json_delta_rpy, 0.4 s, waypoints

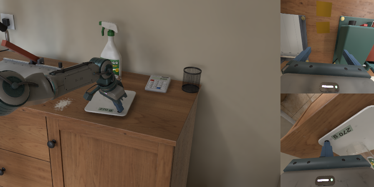R 599 -651 834, 39 -20 -90, 47 88 0, 0. L 724 240 955, 0 0 -100, 0 100 0, 110. Camera -428 -1066 1444, 85 28 -44, 33 -94 4

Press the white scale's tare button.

{"right": {"position": {"x": -0.3, "y": -0.3, "z": 3.8}, "rotation": {"roll": -0.6, "pitch": -0.1, "yaw": -0.1}}, "left": {"position": {"x": 0.4, "y": -0.4, "z": -0.5}}}
